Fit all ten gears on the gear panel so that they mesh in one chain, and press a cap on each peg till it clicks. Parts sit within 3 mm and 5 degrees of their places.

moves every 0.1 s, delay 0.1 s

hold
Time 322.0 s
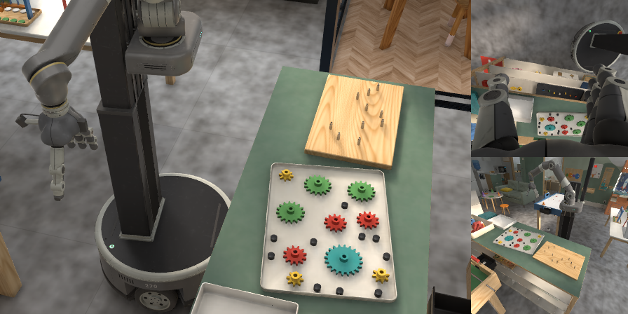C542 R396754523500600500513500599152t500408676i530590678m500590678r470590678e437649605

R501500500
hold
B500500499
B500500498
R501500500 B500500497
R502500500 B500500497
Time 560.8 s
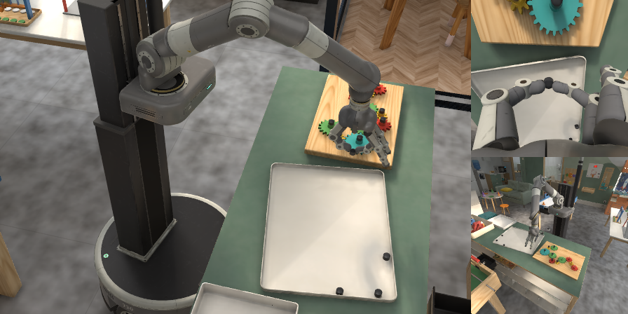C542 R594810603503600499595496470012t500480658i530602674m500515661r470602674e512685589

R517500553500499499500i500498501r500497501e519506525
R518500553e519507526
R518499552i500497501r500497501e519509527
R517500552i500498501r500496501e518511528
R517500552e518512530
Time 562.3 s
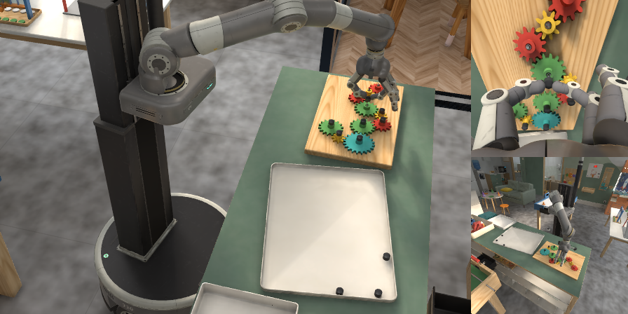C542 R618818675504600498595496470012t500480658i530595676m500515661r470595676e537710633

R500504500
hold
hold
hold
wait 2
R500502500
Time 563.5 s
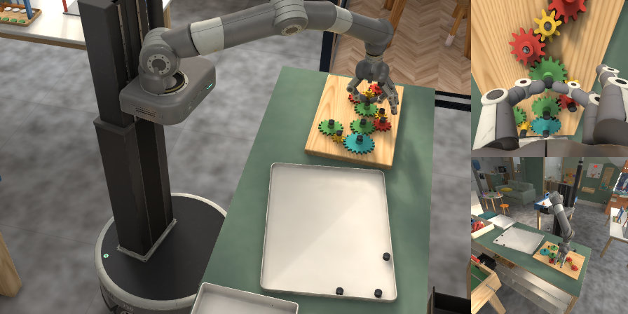C542 R618822676504600499595496470012t500480658i530595676m500515661r470595676e537712633

R500505500
R500505500
R500507500
R500508499
R500508500
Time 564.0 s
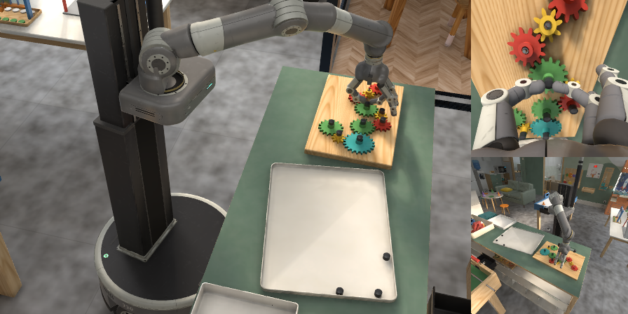C542 R619823676504600499595495470012t500480657i530595676m500515660r470595676e537712633

R500500500
R500500500
hold
hold
hold
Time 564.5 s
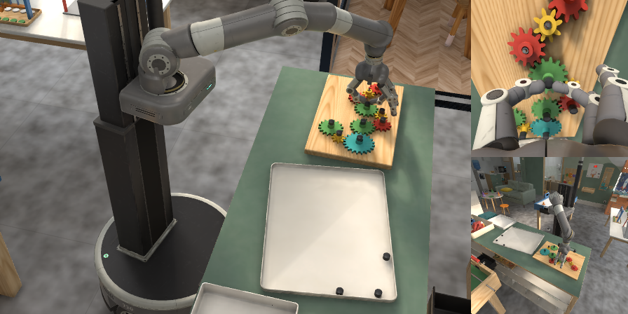C542 R619823676504600499595496470012t500480658i530595676m500515661r470595676e537712633

hold
R500500500t500503499m500495498
R500499500t500500499m500499500
Rt500498500m500502500
Rt500497500m500503500
Rt500496500m500504500
R500499500t500498500i500510495m500504500r500510495
Ri500517491r500520489
Rt500501500i500519489r500518490
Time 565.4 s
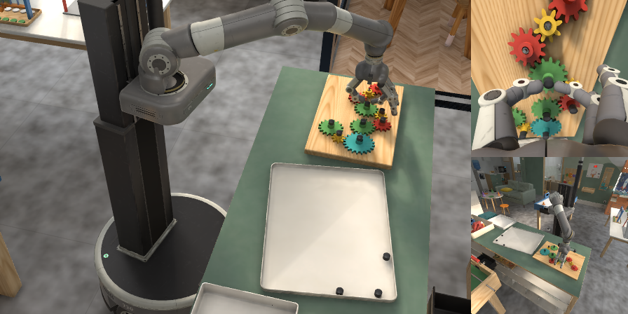C542 R619823676504600499595496470019t500477658i530603673m500519661r470603672e537712633

R500496500i500516489m500501499r500519488
R500490499i500512491
R499484495500502500500i500510491r500509493
R498479486501503500500i500507494r500504496
R498479473501505500500r500503497
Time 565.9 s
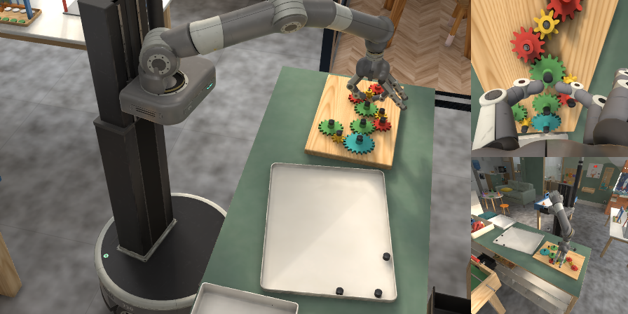C542 R618816673504600499595496468019t500478658i530622659m500520660r470622660e536707631

R497484459502508500500i500503498r500504497
R496490450503511500500
R496494446503511500500r500503497
R496497446502511499500e489489464
R496499446502511499500
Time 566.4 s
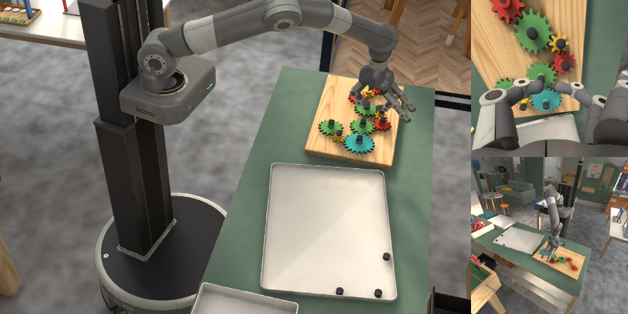C542 R616811647506600502587496451019t500478658i530625657m500520660r470625657e530698613

R495500446502511499500
R496500446502512499500
R496500446502512499500
R496500446502511499500
R496500446502511498500e486498471
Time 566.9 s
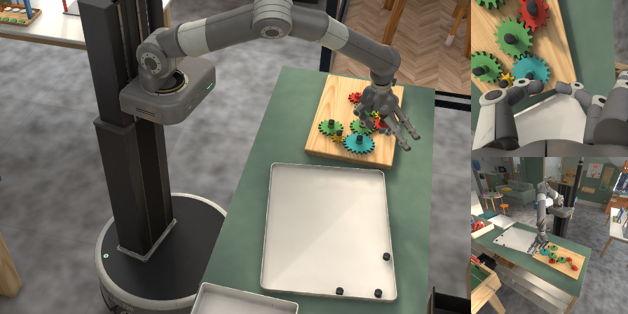C542 R614811617509599505574496433019t500478658i530625657m500520660r470625657e523694597

R496499446502511498500e486500471
R496500446502511498500
R496500447502511498500
R496500447502511498500
R496500446501511498500
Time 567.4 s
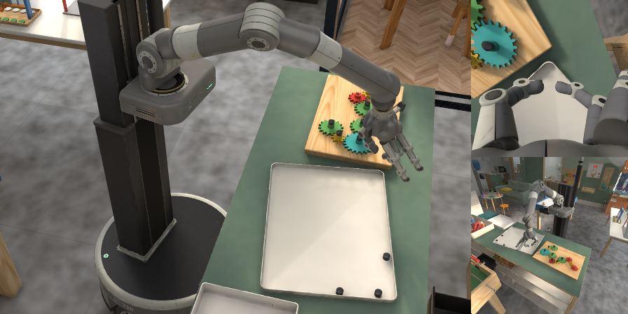C542 R612811588514599506558497419019t500478658i530625657m500520660r470625657e515694583

R495500446501511498500
R495500447501511498500e488507478
R496500446501512497500e488509478
R496501446501512497500e489509480
R496500446501511497500
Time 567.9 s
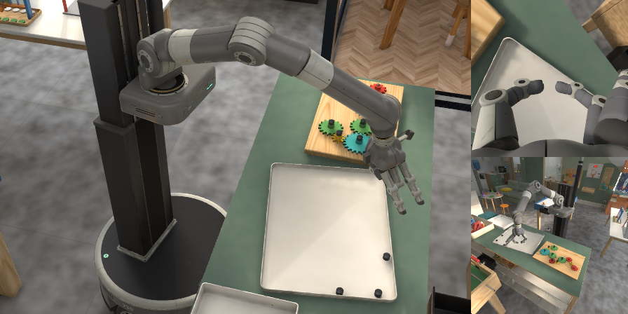C542 R609811558520598504538496408019t500478658i530625657m500520660r470625657e509699572

R496500447501511497500
R496501446500511498500
R496503447500511498500
R496507448500511497500
R496512450500510497500
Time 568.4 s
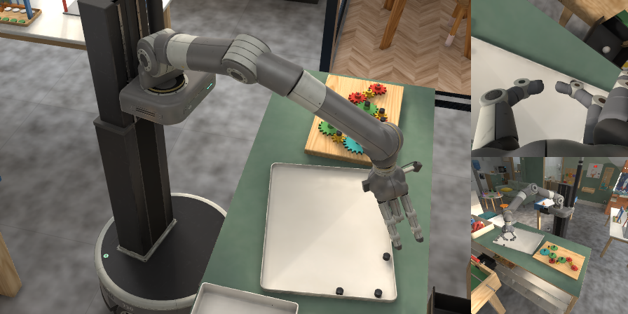C542 R607812528525597501518497402019t500478658i530625657m500520660r470625657e506707564

R496516457500509497500
R498521468500507498500
R499522480499505499500
R500520490
R500513496499501499500e497509496
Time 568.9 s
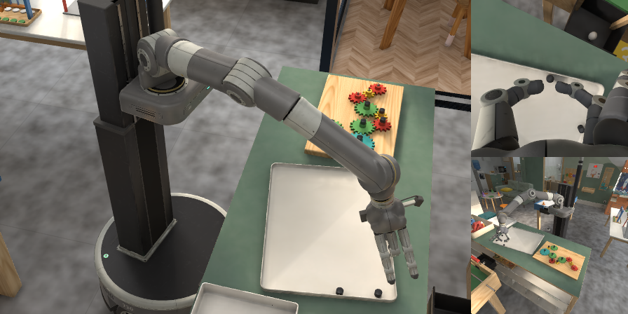C542 R606823513527596499507497400019t500478658i530625657m500520660r470625657e507720560

R500507499
hold
hold
hold
hold
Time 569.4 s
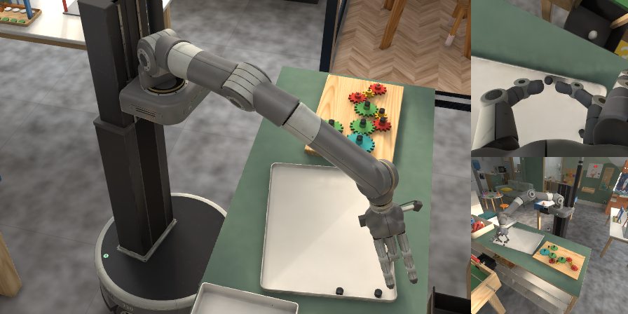C542 R606825512528596498506496400019t500478658i530625657m500520660r470625657e507721559

R500505500
R500511500
R500516500
R500515500
R500512500
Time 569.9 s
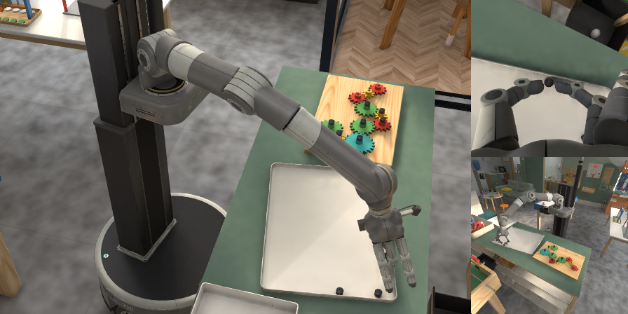C542 R606831512527596498507496400019t500478658i530625657m500520660r470625657e508725559

R500508500
R500504500
hold
hold
R500501500t500504500m500496500
Rt500505500m500495500
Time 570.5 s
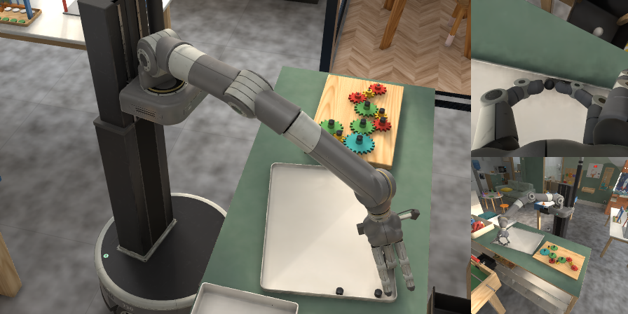C542 R606833512528596498506496400018t500478658i530625657m500520660r470625657e508727559

R500501500
R500501500t500504500m500495500
Rt500499500m500498499r500499501
Rt500501498i500497503m500495497r500495504
Rt500501498i500494505r500493506
Rt500503499i500493506m500495498r500492506
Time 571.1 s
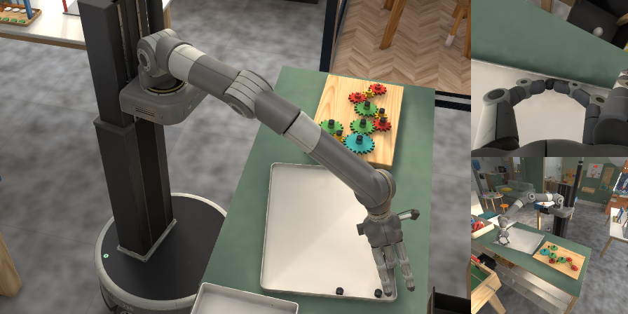C542 R606833512528596498506496400012t500481658i530624658m500516660r470622659e508727559

R500500501t500503499i500494505r500492506
R500494501i500494505r500492506
R500487500r500494505
R500475500i500497502m500495498r500494504
R500467503t500504498i500498501m500494497r500494504
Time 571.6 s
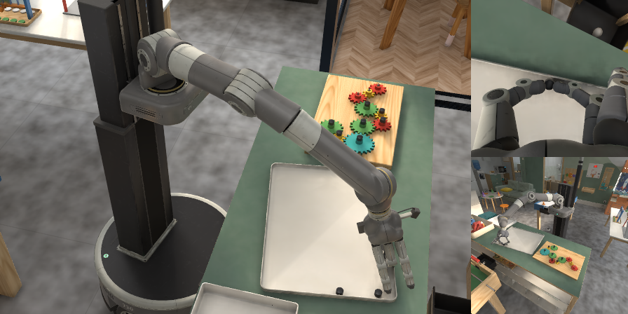C542 R606830512528596498506496400012t500481658i530615665m500516660r470612667e507723559

R500462515i500498502m500493497
R500462528t500505498i500499501m500492497r500493504
R501469541
R502479549i500498501m500492496r500494503e495465514
R502488553r500494503
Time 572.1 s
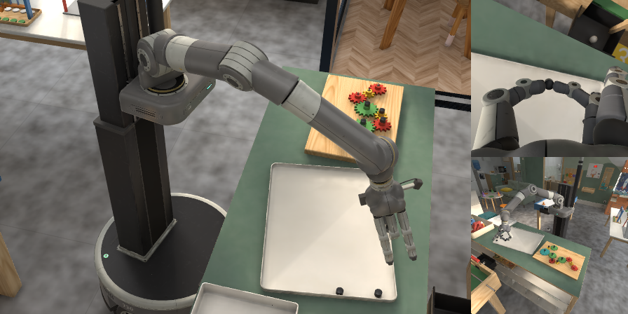C542 R606811527528596498506496400012t500481658i530611668m500516660r470603673e504702565

R502494553
R502497555t500504498i500496503m500495497r500495502
R502499555t500503498i500495503
R502500554i500499501m500497498r500502499
R502500554i500505497m500496498r500506497
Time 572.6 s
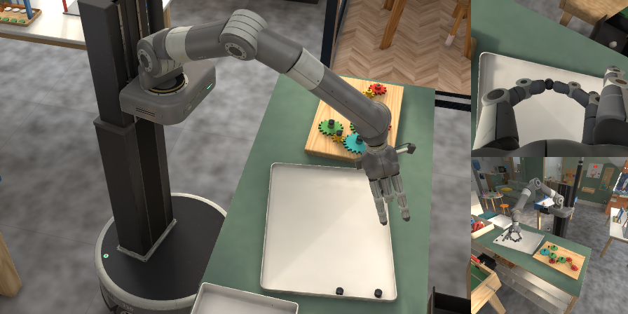C542 R607809556528596498506496400012t500481658i530605672m500516660r470596676e506689577

R501500555m500495498e506486523
R501500555
R502500554t500504498i500503498m500494497r500499500
R502500555i500501499r500497502
R502499555m500493497r500496502
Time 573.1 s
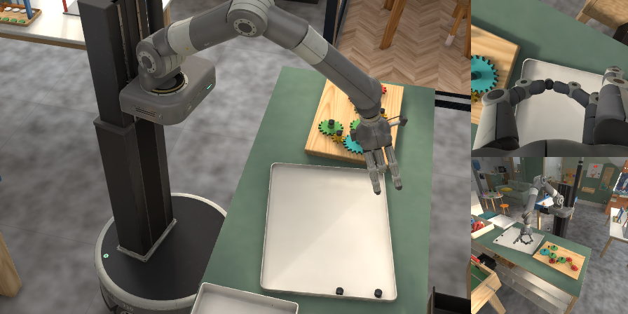C542 R609809586528596498506496400012t500481658i530610669m500516660r470600673e511682592

R502499554t500505498i500499501m500492496r500496502
R501500554i500496502r500496502
R501501555i500495503e508496527
R502500555t500505497i500496502
R502499554i500495502
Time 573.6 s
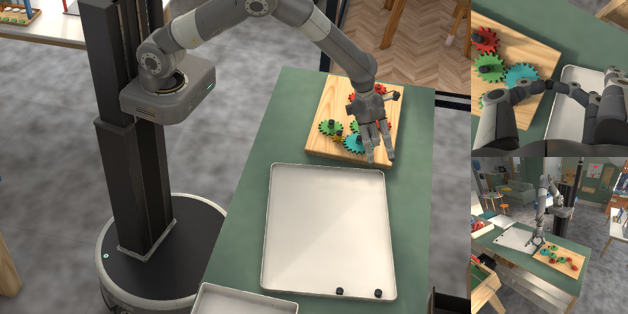C542 R610809617528596498506496400012t500481658i530605671m500516660r470595676e516679608

R502499554
R502500555500499500500i500495503
R502500554i500494503
R502500554
R501500554i500497501m500493496r500499500e505505529
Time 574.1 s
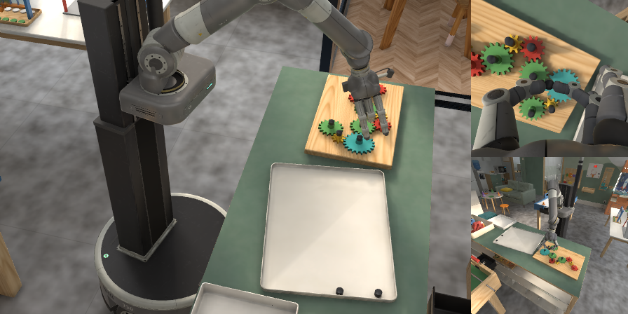C542 R611809647528596498507496400012t500481658i530598675m500516660r470595676e520680626

R501500555i500497501m500492496e505507529
R501501555t500504498m500493497e505508531
R502502554t500505497m500492496e506510531
R502505552t500504498m500493497e506513530
R502509548m500494497e506516529
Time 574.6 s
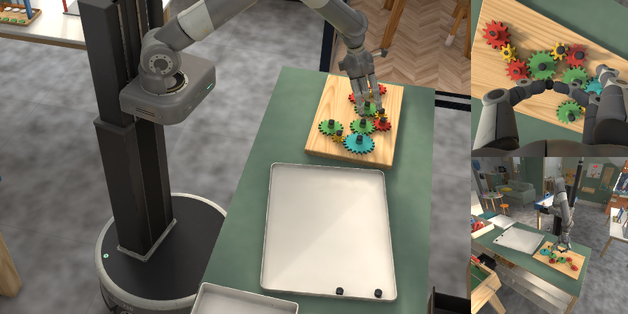C542 R612810677527596498507496400012t500481658i530595676m500516660r470594676e523685643

R501514538t500502499i500503499m500496498r500504499e506516524
R500517527i500507497r500507497e506515518
R500518514i500508496r500508496
R500515504i500507496r500506496
R500509500r500505497
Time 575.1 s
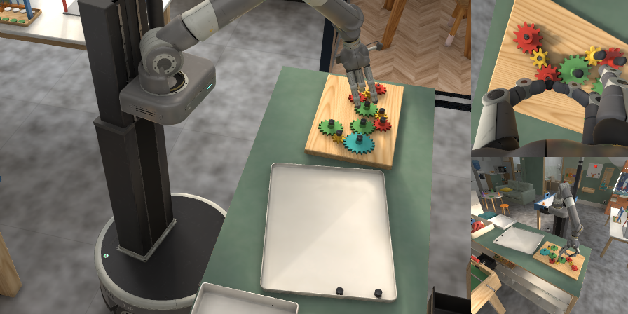C542 R612818692527596498507496400012t500481658i530601673m500516660r470601673e526693652

R500503499
hold
hold
hold
R500501499
R500503499
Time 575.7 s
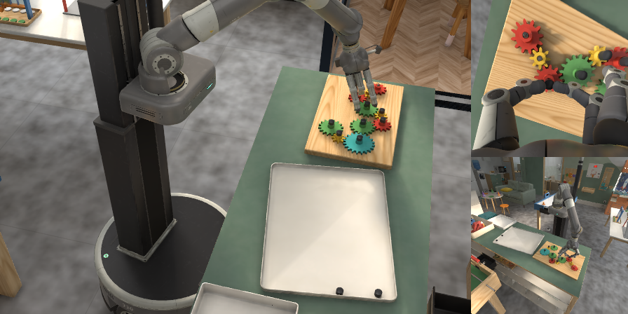C542 R613820692528596498507496400012t500481658i530604671m500516660r470604671e527694652

R501505499
R500505500
R500505500
R500505499
R500504499i500502499r500501500
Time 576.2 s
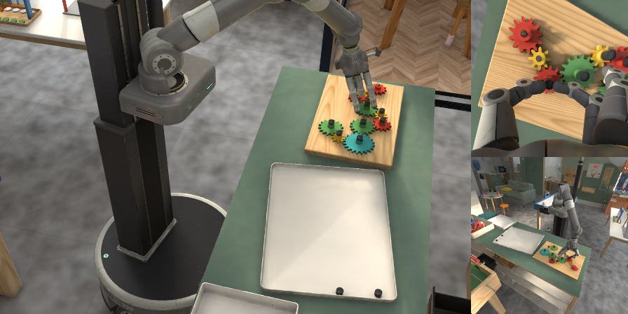C542 R613823692528596498507496400012t500481658i530604671m500516660r470604671e528695652

R499504499
R499506500t500503498
R499508500t500504498i500498501m500495498r500498501
R499508499i500495503m500494498r500496502
Ri500493504m500493498r500495503
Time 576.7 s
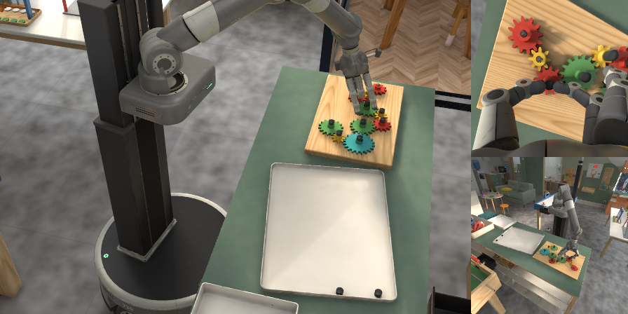C542 R613823692528596499507496400012t500481657i530604672m500516659r470604672e528696652

R500500500500500500500t500505498i500493504m500492497r500494503
R500500499i500494503r500494503
hold
Ri500497501r500496502
hold
hold
